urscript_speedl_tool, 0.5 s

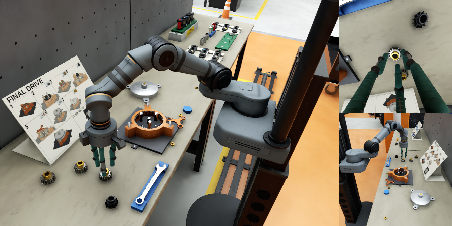R -180 759 695, 0 100 0, 12 0 -99, 45. Base. Camera 818, 4 58 81, 100 -8 0

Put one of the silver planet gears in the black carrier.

speedl(in_tool([0.000, -0.004, 0.043, 0.00, 0.00, 0.00]), a=5)
rq_move(216)
set_base([0.000, 0.000, 0.000])
